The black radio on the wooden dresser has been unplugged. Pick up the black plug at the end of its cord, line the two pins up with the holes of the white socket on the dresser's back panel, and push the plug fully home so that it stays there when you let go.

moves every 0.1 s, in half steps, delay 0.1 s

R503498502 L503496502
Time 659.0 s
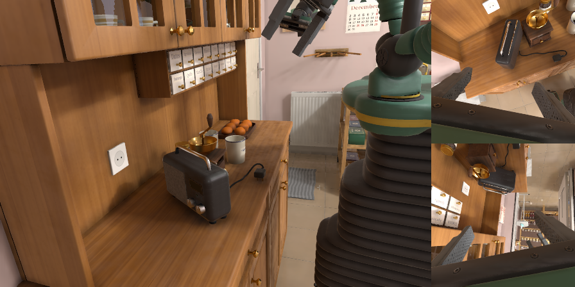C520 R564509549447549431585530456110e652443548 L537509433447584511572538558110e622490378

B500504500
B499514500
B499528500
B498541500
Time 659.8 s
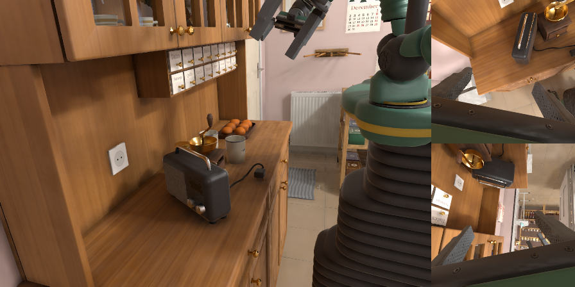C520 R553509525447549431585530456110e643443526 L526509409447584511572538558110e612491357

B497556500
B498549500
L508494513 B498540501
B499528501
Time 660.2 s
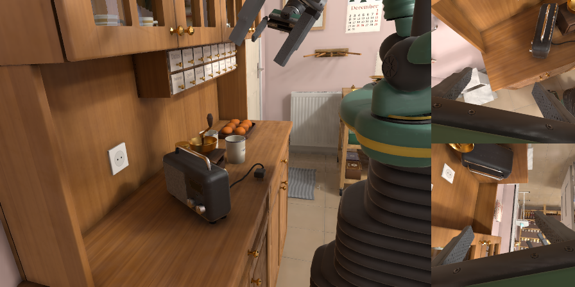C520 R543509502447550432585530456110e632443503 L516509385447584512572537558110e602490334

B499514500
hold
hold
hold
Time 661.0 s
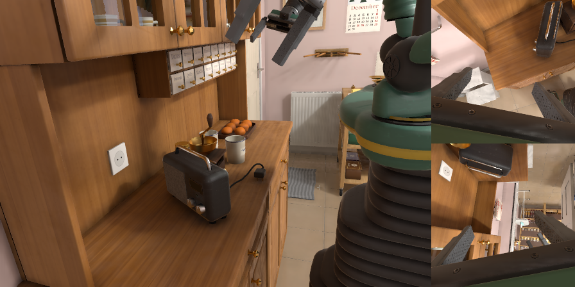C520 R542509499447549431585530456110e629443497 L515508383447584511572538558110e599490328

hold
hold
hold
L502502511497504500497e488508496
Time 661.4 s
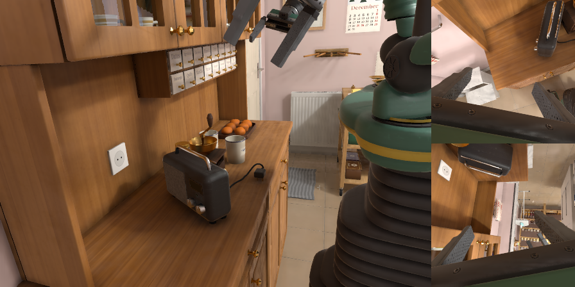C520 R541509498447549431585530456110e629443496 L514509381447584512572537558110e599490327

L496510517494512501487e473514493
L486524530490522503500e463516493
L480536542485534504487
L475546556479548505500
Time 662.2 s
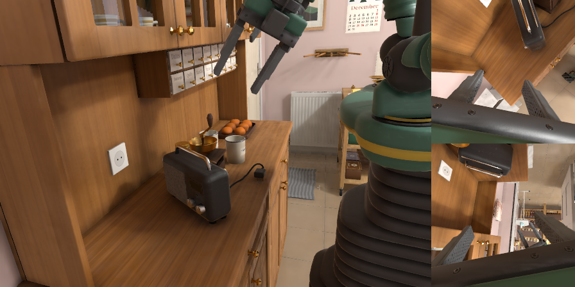C520 R541509498447549431585530456110e629443496 L506524399449584519586551504064e582496326

L477546560472566515490
L477544557473566517500
L478542555474566519490
L479542554474566519500
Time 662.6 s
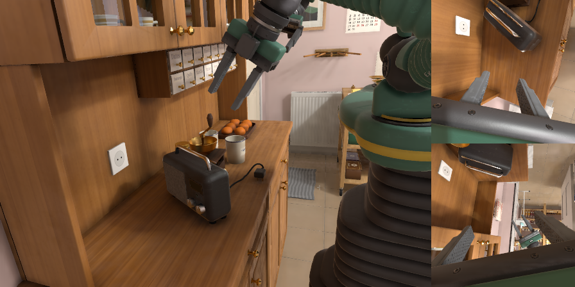C520 R541509498447549431585530456110e629443496 L500534411451583527570556455044e569503328

L479542554474564519500
L479540554475564521500
L478540555477564523500
L479540554477564523500
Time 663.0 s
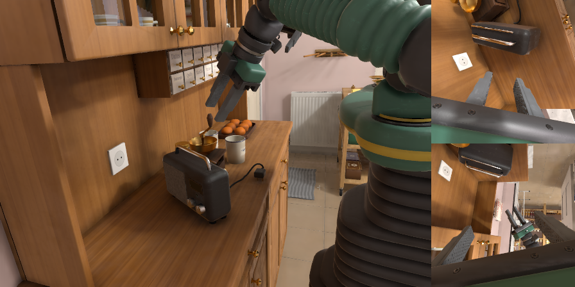C520 R541509498447549431585530456110e629443496 L495544422454582535532551420041e559509331

L477542553477564525500
L476542554477562528500e461530524
L477544557477562528500e460530525
L475546559477562528500e459530527
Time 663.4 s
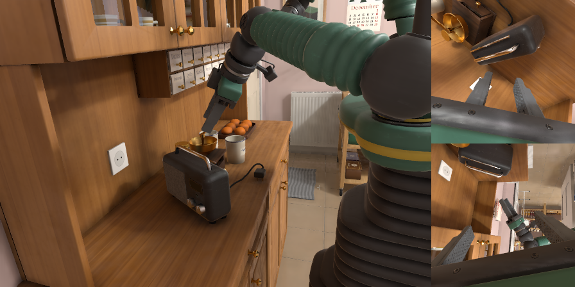C520 R541509498447549431585530456110e629443496 L490553434457580542483538409041e551515335

Re499500502 L474548560479562529500
L470550562481560530500
L470552562481556530500
L474544557483548527500
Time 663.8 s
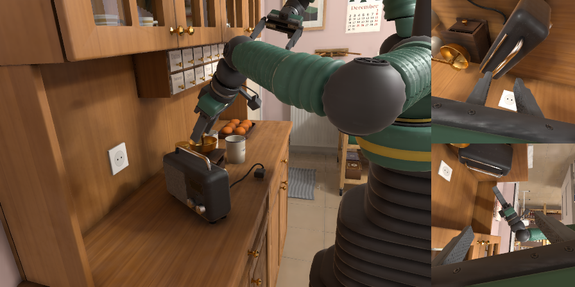C520 R541509498447549431585530456110e629443496 L484565447461578548439517423041e543521342

L478538548487538522500
L484524533492524514500
L492514519496514509500
L497504508
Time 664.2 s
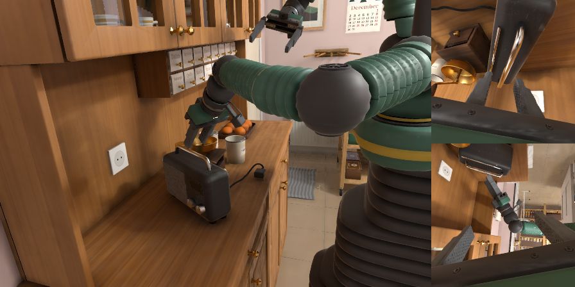C520 R541509498447549431585530456110e630443496 L479573456463577551420502440041e536523349

hold
hold
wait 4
L504494501
L504492501
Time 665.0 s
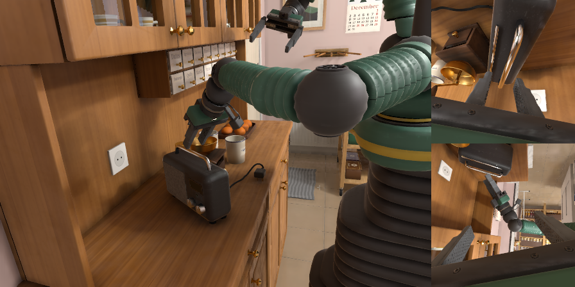C520 R541509498447549431585530456110e630443496 L479573457462577552419500441041e536523350

hold
hold
hold
L494514505
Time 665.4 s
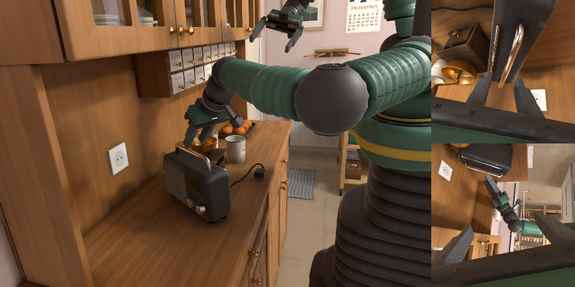C520 R541509498447549431585530456110e630443496 L479573457462577552419500441041e536523349

L489530509e493526510
L489536509
L494532505
L499522502
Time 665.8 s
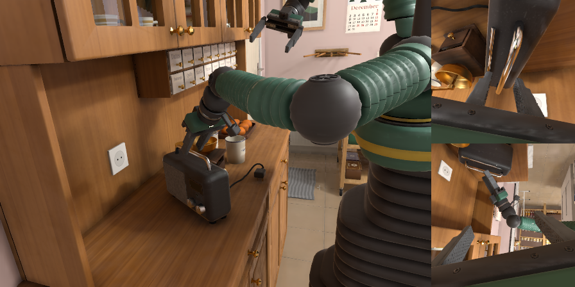C520 R541509498447549431585530456110e630443496 L477579458462577552419500441041e535526351

L502512501500500503500
L503504500
hold
hold
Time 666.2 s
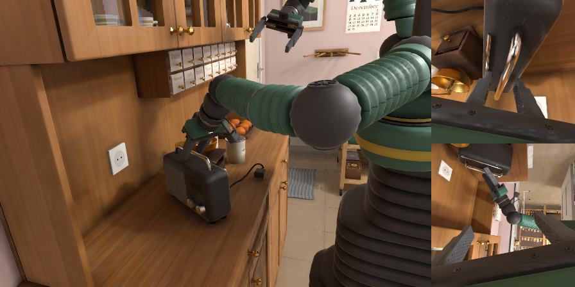C520 R541509498447549431585530456110e630443496 L476582458462576552419500441041e535528351

L503498502500500500460
hold
hold
hold
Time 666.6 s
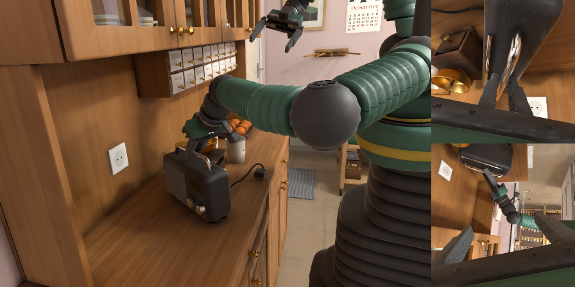C520 R541509498447549431585530456110e630443496 L477582458462576552419500441013e535529351

hold
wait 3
L503492500
L503488500
L501480498500494500500
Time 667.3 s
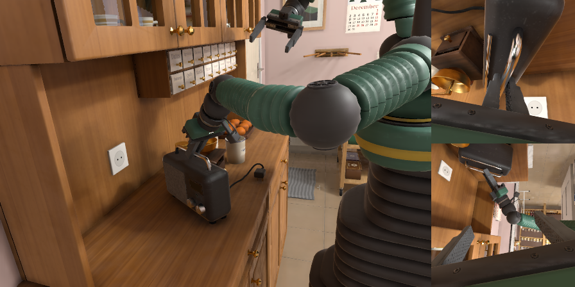C520 R541509498447549431585530456110e630443496 L477582458462576552419500441012e535528351

L502474497500484500500
L502474497500472503500e491498513
L503482495502462501500e488506516
L505484496502456501500e483510524
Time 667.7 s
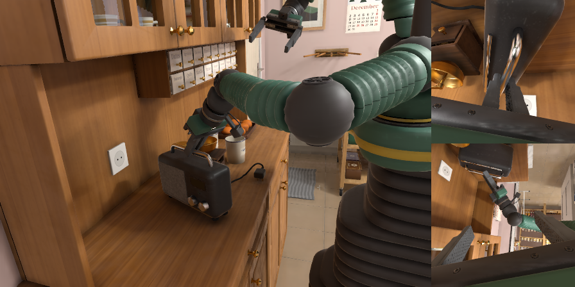C520 R541509498447549431585530456110e630443496 L476580457454577544430499429012e533527353

L503484495502456501500
L501486496503456502500
L502490494502456501500e475508541
L502490494502456501500
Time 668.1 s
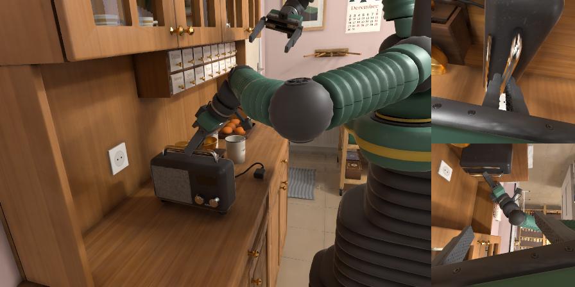C520 R541509498447549431585530456110e630443496 L475579456442577527458499409012e529528359

L502490494502456501500
L500490493503456502500
L503490492502456501500e478510558
L502490494500454503500
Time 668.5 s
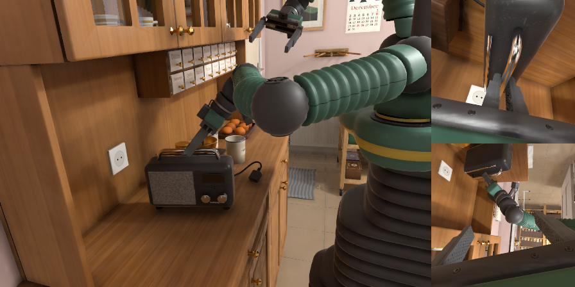C520 R541509498447549431585530456110e630443496 L474579454437577506490500401012e524529371

L502490494500456503500e480490559
L500490493500456503500e481464558
L500490490500456503500e484454557
L498494489500458503500e488456555
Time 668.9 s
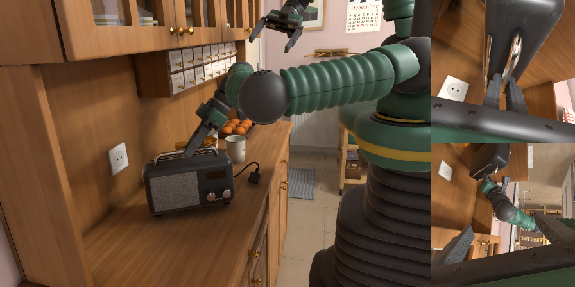C520 R541509498447549431585530456110e630443496 L474580452439577484524499403012e519527383

L497500490500462503500e491456547
L500502493500476503500e497468532
L504502498e498480516
L506498499500500503500e500484507
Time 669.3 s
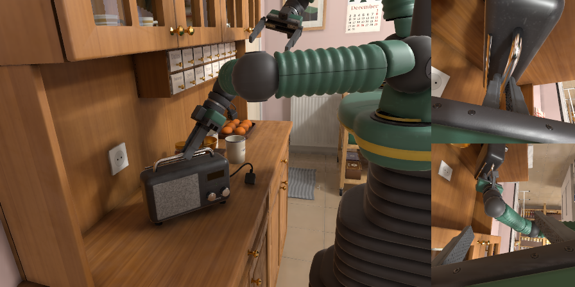C520 R541509499447549431585530456110e630443496 L472582451444577471545499411012e518519393

L504494501e500484507
Le500490507
hold
hold
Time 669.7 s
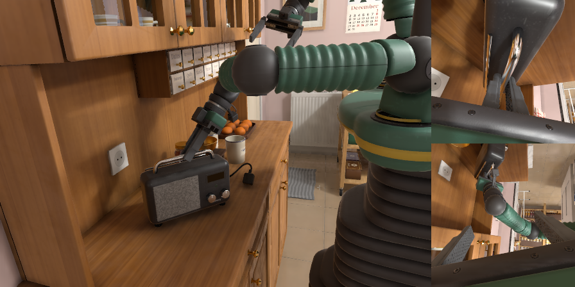C520 R541509498447549431585530456110e630443496 L472582451443577471545499411012e518516394

hold
hold
hold
L504496498502500501523
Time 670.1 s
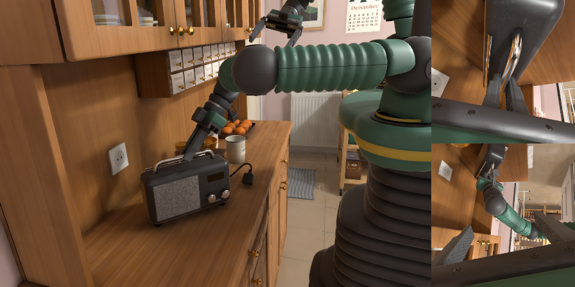C520 R541509498447549431585530456110e630443496 L472582451443577471545499411012e518516394

hold
hold
hold
L502496501
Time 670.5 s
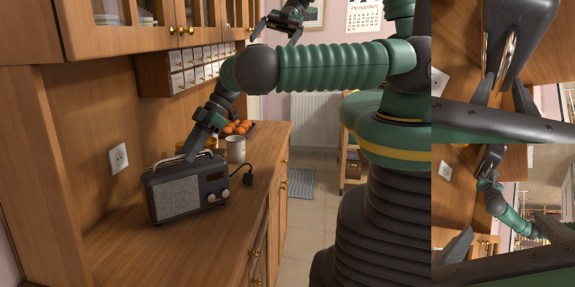C520 R542509498447549431585530456110e630443496 L473582450442577471545500411035e518516393

L503486502500502503500e500486503
L507472505501506506500e502468497
L513452509503510510500e505452496
L527440521503520510503
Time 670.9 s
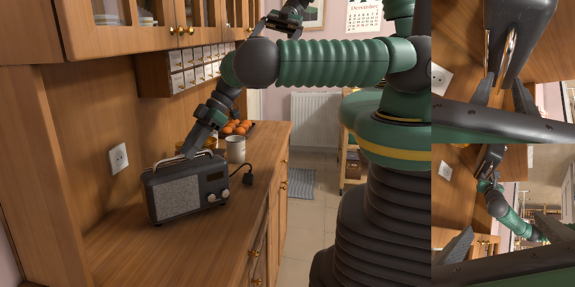C520 R541509499447549431585530456110e630443496 L473579451440575473542502409035e518513393

L550440540494542501500
L569454554486564492504
L578480563480576490500e508472486
L581504565477582491504e504488491
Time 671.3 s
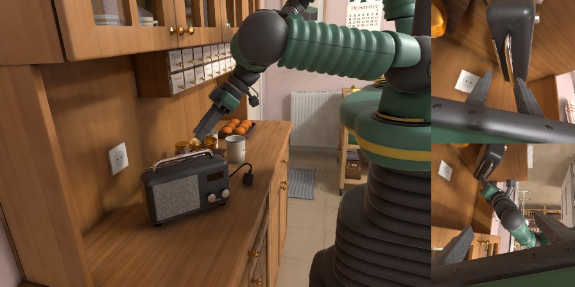C520 R541509499447549431585530456110e630443496 L484568460434574492509497400042e520503390

L577520565474582491500e502492494
L572530561474582491503e501496498
L568540556474580491500e500502500
L564544548474576489504e499504504
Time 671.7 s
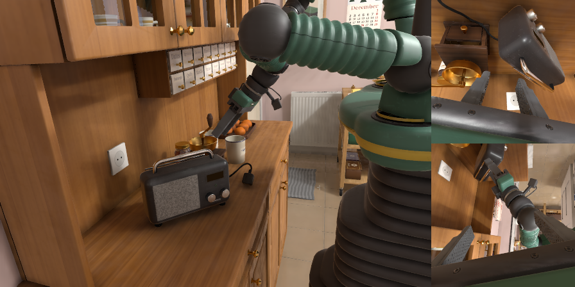C520 R541509499447549431585530456110e630443496 L499573473440578516452480414049e520500389

L560548543475572487500e497512505
L550544536480560486500e499498509
L529526521490534490500e510456520
Le523420526
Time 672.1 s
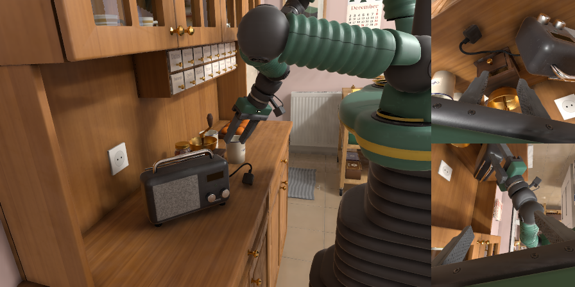C520 R541509499447549431585530456110e630443496 L510583481457586527418474449053e520501391

L503496500500502500500e533408533
Le538412539
Le543418543
Le548424546
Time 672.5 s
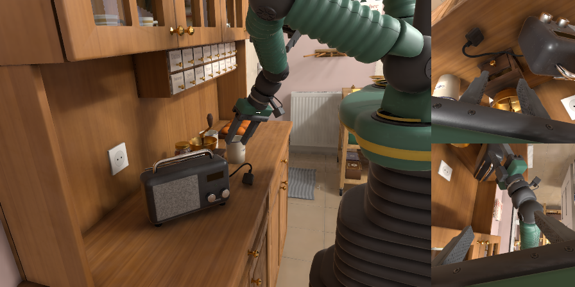C520 R541509499447549431585530456110e630443496 L511583481457586527417474451053e526483398

Le551432549
Le552440552
Le552448552
Le551456549
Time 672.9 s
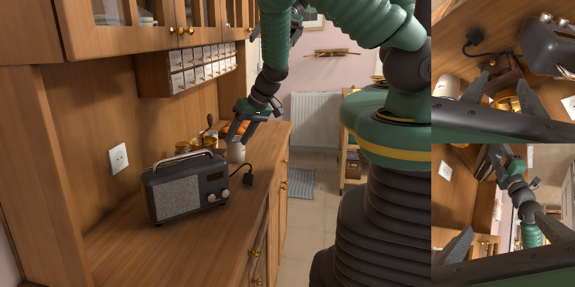C520 R541509499447549431585530456110e630443496 L511584481458586527417474451053e537469408

Le550464548
L501496498e548470546
Le546476545
L503496500e544480541
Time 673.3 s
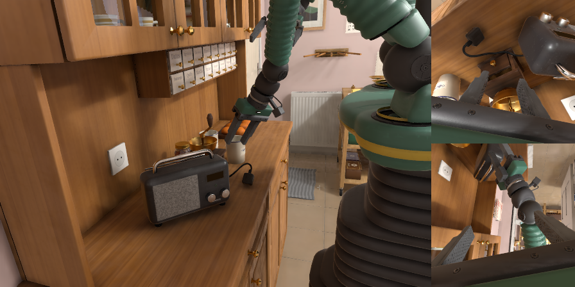C520 R541509499447549431585530456110e630443496 L511583481458586527417475451053e547461418

L503496500e543484540
Le539488538
Le536492536
L511510505496512495500e528500537
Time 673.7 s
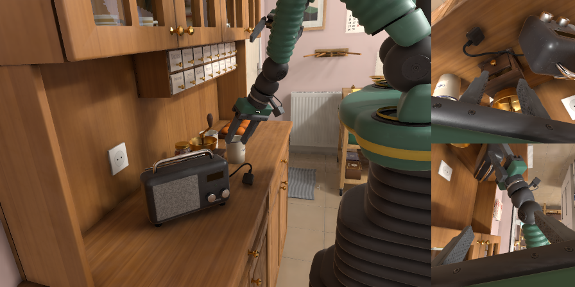C520 R541509499447549431585530456110e630443496 L511583482458586527417474451053e556457426

L526532516489536487500e513512544
L535552523487552481500e498526548
L537558521489556477500e481538543
L532562518493554478500
